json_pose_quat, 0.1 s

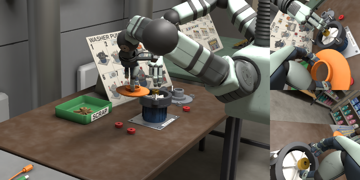R 427 1 150, -1 -1 -100, -47 88 0, 43, tips 12 11 104, 20 67 105, 5 67 105, -8 34 55. L 428 171 175, -1 0 -100, -47 88 1, 45, tips 12 -9 105, 20 -67 106, 5 -68 105, -9 -36 47. Base. Camera -331 1405 643, 49 -81 -32, -85 -53 3
{"right": {"position": [0.427, 0.001, 0.150], "rotation": [0.009, 0.244, -0.970, 0.004], "gripper": 0.043, "thumb": [0.012, 0.011, 0.104], "index": [0.020, 0.067, 0.105], "middle": [0.005, 0.067, 0.105], "ring": [-0.008, 0.034, 0.055]}, "left": {"position": [0.428, 0.171, 0.175], "rotation": [0.006, 0.242, -0.970, -0.004], "gripper": 0.045, "thumb": [0.012, -0.009, 0.105], "index": [0.020, -0.067, 0.106], "middle": [0.005, -0.068, 0.105], "ring": [-0.009, -0.036, 0.047]}, "base": [0.000, 0.000, 0.000]}

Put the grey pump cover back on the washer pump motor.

{"right": {"position": [0.432, -0.037, 0.163], "rotation": [0.009, 0.206, -0.978, 0.005], "gripper": 0.054, "thumb": [0.012, 0.007, 0.104], "index": [0.020, 0.072, 0.105], "middle": [0.005, 0.072, 0.105], "ring": [-0.009, 0.034, 0.055]}, "left": {"position": [0.428, 0.115, 0.174], "rotation": [0.005, 0.242, -0.970, 0.000], "gripper": 0.030, "thumb": [0.013, -0.025, 0.103], "index": [0.019, -0.059, 0.105], "middle": [0.005, -0.060, 0.103]}}
